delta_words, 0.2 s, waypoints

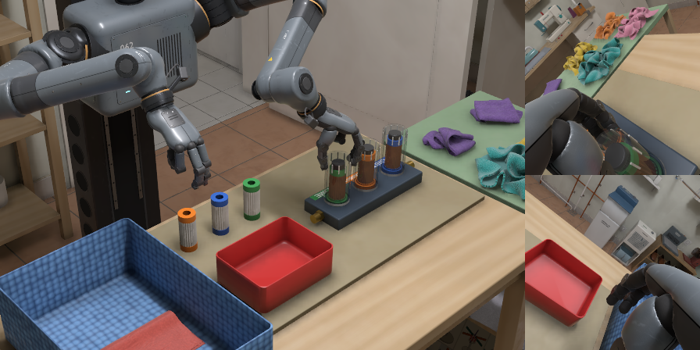R -153 919 1448, 0 100 -1, 65 0 -76, 66, tips 17 5 124, 27 87 125, 6 88 124, -13 40 67. L 161 1009 1630, 0 100 -1, -94 -1 -35, 50, tips 18 -13 124, 27 -79 124, 6 -79 124, -13 -42 57. Base. Camera 1990, 0 54 84, 100 1 0

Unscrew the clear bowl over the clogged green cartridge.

R away 1 tipaway 0 open 1t500500500i500499500m500500500r500500500 L right 1 up 1 away 2 ccw 27 close 15t501479497i499510499m500511498r500501500 B500500500
